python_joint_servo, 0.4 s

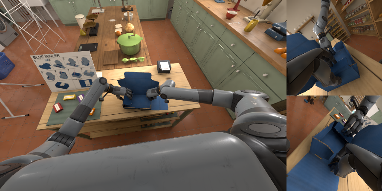R joints 34 56 -71 103 65 -30 -28, 490 -125 801, 12 -4 -99, 24 97 -1, 0, tips 16 36 123, 24 48 124, 6 51 124, -13 53 120. L joints 18 25 -25 89 78 -75 -71, 496 71 847, -2 -25 -97, 7 97 -25, 47, tips 16 -16 124, 26 -79 125, 6 -80 127, -15 -78 121. Torso joints 753. Head -8 59. Camera 117 -9 1492, 51 -7 -86, -14 -99 0
right.servo_j([0.601, 0.982, -1.245, 1.799, 1.133, -0.519, -0.486])
right.gripper.move(0.000)
right.move_thumb(0.016, 0.036, 0.123)
right.move_index(0.024, 0.048, 0.124)
right.move_middle(0.006, 0.051, 0.124)
right.move_ring(-0.013, 0.053, 0.120)
left.servo_j([0.317, 0.439, -0.435, 1.560, 1.367, -1.316, -1.236])
left.gripper.move(0.047)
left.move_thumb(0.016, -0.016, 0.124)
left.move_index(0.026, -0.079, 0.125)
left.move_middle(0.006, -0.080, 0.127)
left.move_ring(-0.015, -0.078, 0.121)
torso.move(0.753)
head.move(-0.140, 1.027)

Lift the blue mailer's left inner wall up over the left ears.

right.servo_j([0.601, 0.979, -1.245, 1.796, 1.131, -0.519, -0.483])
right.move_thumb(0.023, 0.074, 0.102)
right.move_index(0.022, 0.026, 0.112)
right.move_middle(0.006, 0.039, 0.117)
right.move_ring(-0.013, 0.049, 0.118)
left.servo_j([0.337, 0.441, -0.498, 1.572, 1.266, -1.302, -1.165])
left.gripper.move(0.046)
left.move_thumb(0.016, -0.016, 0.123)
left.move_middle(0.006, -0.077, 0.125)
left.move_ring(-0.016, -0.078, 0.121)
